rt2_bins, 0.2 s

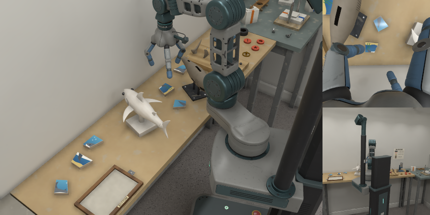R 438 -285 188, -1 0 -100, 92 39 -1, 87, tips 0 -51 158, 124 0 138, 0 55 158, -124 0 138. Base. Camera 126 918 1058, 20 -71 -67, -97 -26 -1

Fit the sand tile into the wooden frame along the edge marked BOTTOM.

0 132 121 99 128 128 80 138 128 128 128 128 128 128 128 125 128 128 128 128 128 128 128
